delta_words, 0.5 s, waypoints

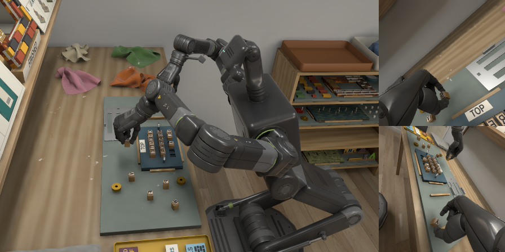R -16 832 1355, 0 100 0, -57 0 -82, 18, tips 15 23 124, 15 71 126, 6 43 74, -10 40 66, -21 39 59. L -146 798 999, 0 100 0, 99 0 13, 5, tips 15 -31 124, 16 -58 126, 6 -44 67, -10 -41 59, -21 -40 53. Base. Camera 894, 5 58 81, 100 -8 0

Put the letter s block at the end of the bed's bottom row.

R up 1 close 1t500500500i500499500m500500500r500500500l500500500 L right 45 up 5 away 5 cw 52 close 5t502487496i502513495m500500496r500499498l500499498 B500500500
